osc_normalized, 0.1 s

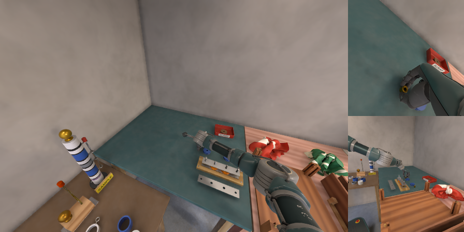R 691 -191 796, 0 0 -100, 91 -42 0, 13, tips 15 31 124, 24 59 126, 6 60 125, -10 40 66, -21 39 60. Base. Camera 143 -5 1454, 82 -1 -57, -2 -100 0

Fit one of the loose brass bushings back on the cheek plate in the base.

[0.000, 0.000, 0.000, 0.000, 0.000, 0.000, 0.85, 0.000, -0.009, 0.000, 0.001, 0.006, -0.002, 0.000, 0.000, 0.000, 0.000, 0.000, 0.000, 0.000, 0.000, 0.000, 0.000, 0.000, 0.000]
